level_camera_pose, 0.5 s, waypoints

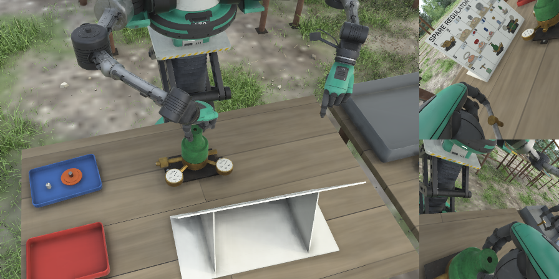R -6 820 718, 0 100 0, 55 0 83, 32, tips 14 21 124, 24 69 125, 5 68 125, -10 43 56, -22 42 51. L 383 840 857, 0 100 1, 32 -1 95, 43, tips 15 -8 124, 15 -86 125, 6 -45 63, -10 -43 56, -22 -42 51. Base. Camera 982, 3 76 64, 100 -4 0
R498705430500600500555500583032t500500500i500500500m500500500r500500500l500500500 L596710464500600501532499595043t500500500i500500500m500500500r500500500l500500500 B500500500

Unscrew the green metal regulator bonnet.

R498705430499600500588501548042t500494500i500506500m500505500 L595710464500600501532499595028t501487499i502513500l501501500
